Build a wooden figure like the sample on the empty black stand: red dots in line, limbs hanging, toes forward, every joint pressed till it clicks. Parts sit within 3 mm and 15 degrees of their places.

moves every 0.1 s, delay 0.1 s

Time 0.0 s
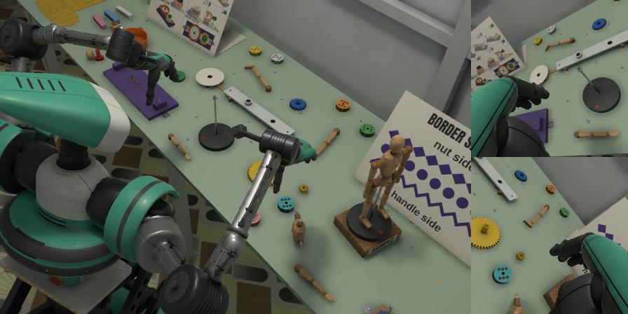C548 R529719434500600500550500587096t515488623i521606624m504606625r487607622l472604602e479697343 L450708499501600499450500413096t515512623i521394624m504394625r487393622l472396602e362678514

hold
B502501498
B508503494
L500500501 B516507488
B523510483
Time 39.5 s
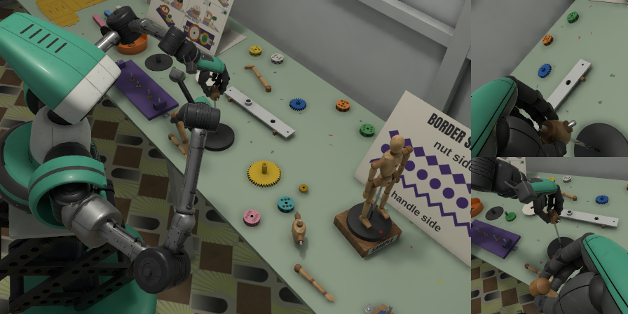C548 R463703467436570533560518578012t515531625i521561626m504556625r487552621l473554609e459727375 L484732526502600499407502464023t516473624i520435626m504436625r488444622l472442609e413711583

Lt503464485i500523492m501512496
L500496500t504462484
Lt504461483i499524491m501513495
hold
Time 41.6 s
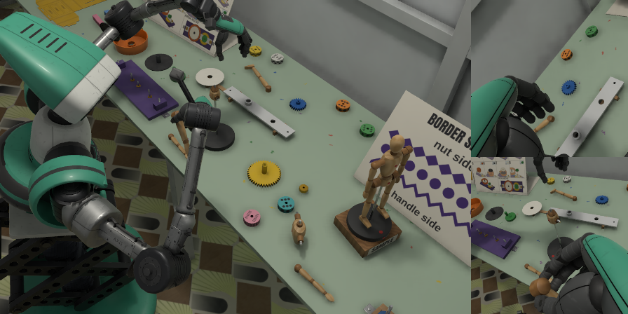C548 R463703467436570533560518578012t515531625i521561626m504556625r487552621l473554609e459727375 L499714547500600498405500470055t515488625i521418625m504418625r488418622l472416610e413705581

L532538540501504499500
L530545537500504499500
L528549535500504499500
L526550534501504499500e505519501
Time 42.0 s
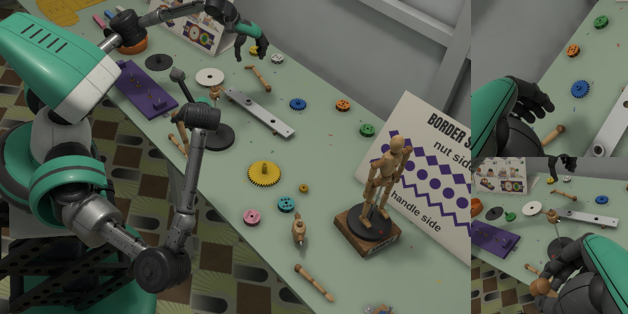C548 R463703467436570533560518578012t515531625i521561626m504556625r487552621l473554609e459727375 L514733565500600499403500477055t515488625i521418625m504418625r488418622l472416610e415716582

L526550534501503499500e506518498
L525549534501503499500e509518495
L524550534501503500500e513519490
L520548529501503500500e513518489
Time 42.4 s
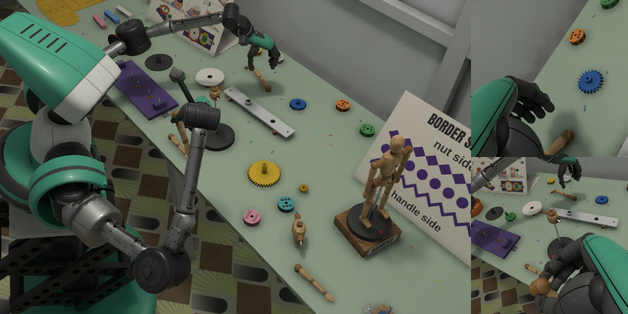C548 R463703467436570533560518578012t515531625i521561626m504556625r487552621l473554609e459727375 L524751578500600499402499482055t515488625i521418625m504418625r488418622l472416610e418721581

L516543523e510516489
L510534514501501499500
L505524506
L502513502
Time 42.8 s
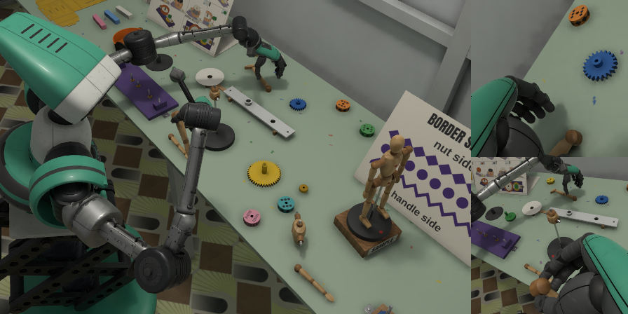C548 R463703467436570533560518578012t515531625i521561626m504556625r487552621l473554609e459727375 L530768587499600500401499484055t515488625i521418625m504418625r488418622l472416610e423728576

L500506500500500499500
hold
hold
L500500500
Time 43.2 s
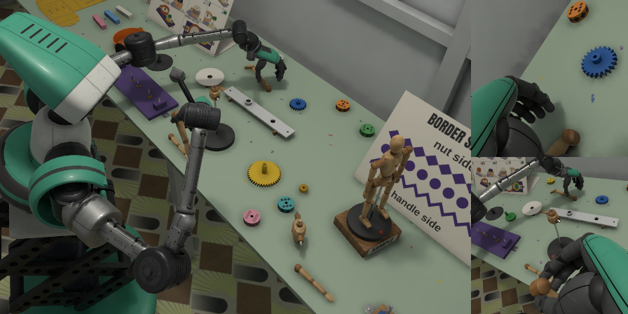C548 R463703467436570533560518578012t515531625i521561626m504556625r487552621l473554609e459727375 L530770587500600500401500484055t515488625i521418625m504418625r488418622l472416610e423729576

hold
Lt500496500i500503500m500503500r500503500l500501500
L499505500t500491500i500508500m500509500r500508500l500507500
L499512500500500501500t500496500i500502500m500501500r500506500
L500519501t501484497i500508499m500504499r500505500l500506500
L500521501t500497500i500504500m500504500r500504500l500501500
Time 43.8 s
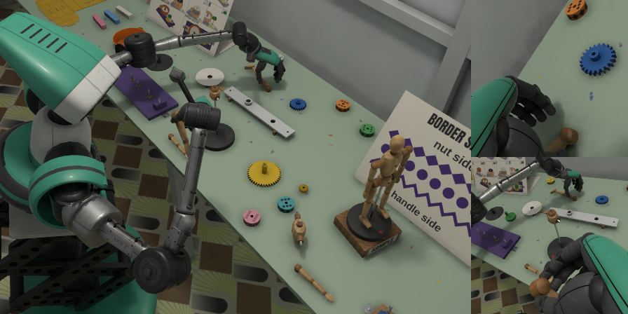C548 R463703467436570533560518578012t515531625i521561626m504556625r487552621l473554609e459727375 L530772587500600500401500484043t515482625i521424625m504424625r488424622l472422610e423730576

L500516501t500498500i500505500l500504500
Rt499521493m501496499 L499508500t500502500i500501500m501500500
L500502500t501484497i500508499m500503499
Lt500501500i500501500m500502500
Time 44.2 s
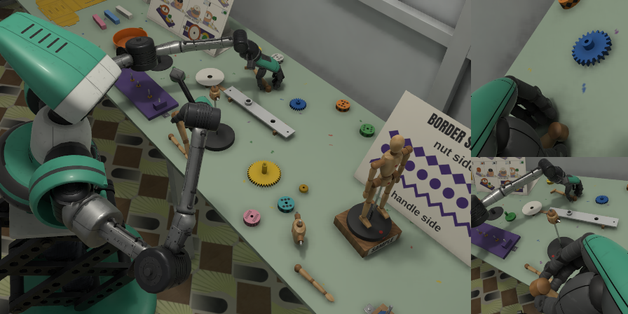C548 R463703467436570533560518578012t515531625i521561626m504556625r487552621l473554609e459727375 L530779587499600500401499484034t515477624i521429625m504427625r488428622l472426610e423733576

Lt500494499i500504500m500504500
Lt499508502i500497501m500500501
R500500500 Lt500502501i500501500m500502500r500504500l500502500
R502501503502501500500 L500499500500499500500t500499501i500505500m500505500r500506500l500505500
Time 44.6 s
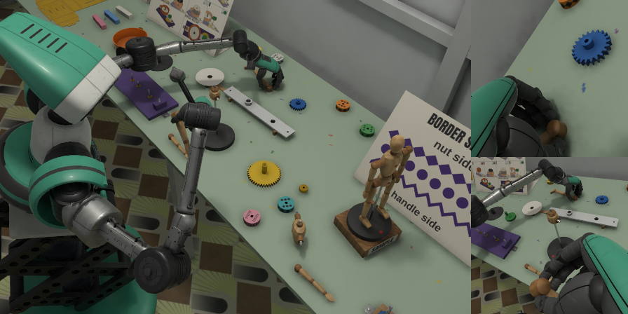C548 R463703467436570533560518578012t514531625i521561626m505556626r487552621l473554609e459727375 L530780587499600500401499484025t515471623i521432625m504430625r488428622l472427610e423733576

R506504506505503501500 L500499500500498500500t500496500i500505500r500506500
R511508511509506502500 L501499499500498500500t500496500i500505500m500505500r500506500l500506500
R515512516513509503500 L501499499500498499500t500496500i500505500m500505500r500506500l500506500
R518514520515510504500 Lt500501500i500501500m500505500r500506500l501506500
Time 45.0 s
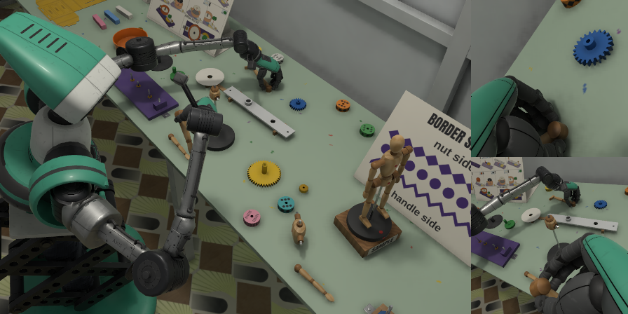C548 R466706471437565543564511576012t514531625i521561626m505556626r487552621l473554609e457731372 L531779587499600500402499482019t515471625i521437626m504436625r488436622l472434610e423733575

R519516521516511504500 Lm500505500r500506500l501507500
R520517522517512503500 Lm500505500r500506500l500506500
R520518523517512503500 Lm500505500r500506499l500506499
R519518523518511503500 Lm500505500r500506499l500506499
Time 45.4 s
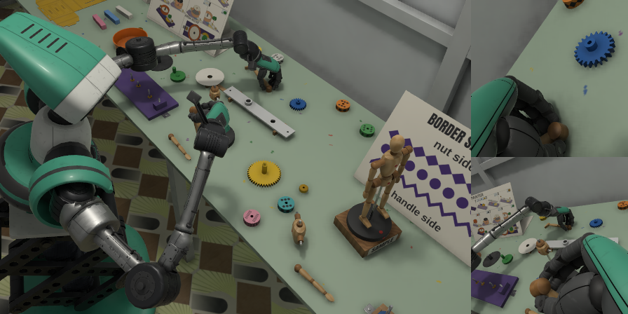C548 R474711480441550563573500568012t514531625i521561626m505556626r487552621l473554609e453736369 L531779587500600500402500481018t515472625i521437626m504442625r488443622l472441610e423733576

R519519524518511502500 Lm500503500
R519519524517511502500e496515500 Lt501491498i500505499m500501499r500499500l500499500
R519520524517511503500 Lt501484496i500508498m500501498
R517521524517511502500 L500498500t501487497i500506498
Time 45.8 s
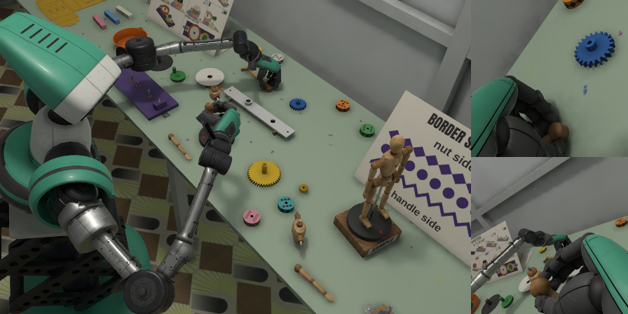C548 R484719492452527584584485552012t514531625i521561626m505556626r487552621l473554609e451745370 L531779587500600500402500481014t515470624i521438626m504444625r488447621l472445609e423733576

R515522524516510502500 L500495500t501488497i499507498m500503499
R511523524513509501500 L500487500t501488496i499509497m500504498
R506524524510507501500e506516515 L499478500
R499522523 L498466499499500500500
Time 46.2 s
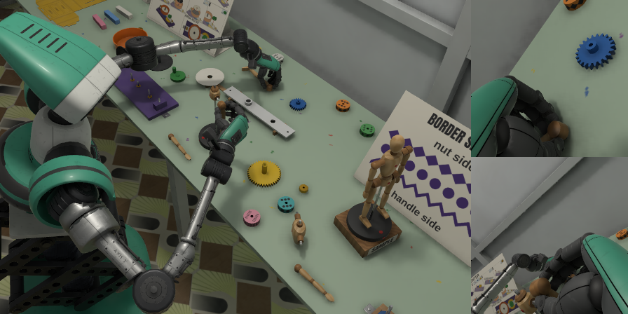C548 R490726502463508592590479538012t514531625i521561626m505556626r487552621l473554609e452751374 L531777587500600500402500481013t515468624i521437626m504444625r488446621l472444609e423732576

R495520521503501500500 L496457498498500500500
R495515516501501500500 L492450495495501498500e492481507
R496509511 L486446491492501496500e485482514
R498504506 L479444488488502494500t502487496e479487519
